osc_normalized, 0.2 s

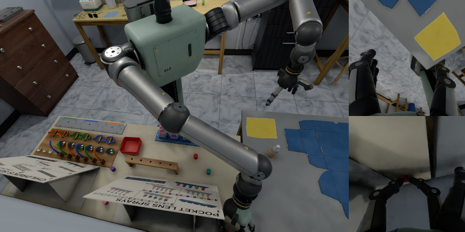R 735 -162 779, 32 -47 -83, 86 51 4, 10, tips 0 -16 145, 23 98 132, 0 12 147, -23 100 131. L 419 393 890, -1 0 -100, 4 -100 0, 126, tips 0 76 145, 23 -74 147, 0 -74 147, -23 -74 147. Base. Camera 717 -275 1557, -57 21 -79, 48 87 -12

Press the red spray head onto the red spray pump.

[0.001, -0.001, 0.073, 0.000, 0.000, 0.000, 1.00, 0.000, 0.000, 0.000, 0.000, -0.007, 0.007, 0.000, 0.000, 0.000, 0.000, -0.022, 0.016, 0.002, 0.000, -0.001, 0.000, 0.000, 0.000, -1.00, 0.000, 0.000, 0.000, 0.000, 0.000, 0.000, 0.000, 0.000, 0.000, 0.000, 0.000, 0.000, 0.000, 0.000, 0.000]
